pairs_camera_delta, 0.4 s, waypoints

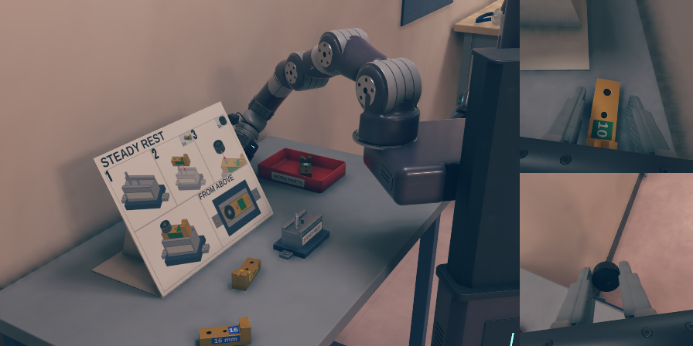R 548 -150 1825, -16 23 96, 95 30 9, 31. L -108 6 1777, -51 83 -22, -72 -27 64, 48. Base. Camera 756, 0 -91 -40

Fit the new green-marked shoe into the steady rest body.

R: position x=+0 y=+0 z=+0 rotation rx=+0.0 ry=+0.0 rz=+0.1 grip=-31 | L: position x=+0 y=+5 z=+2 rotation rx=+0.3 ry=-0.2 rz=+0.3 | base forward=+0 left=+0 turn_left=+0.0
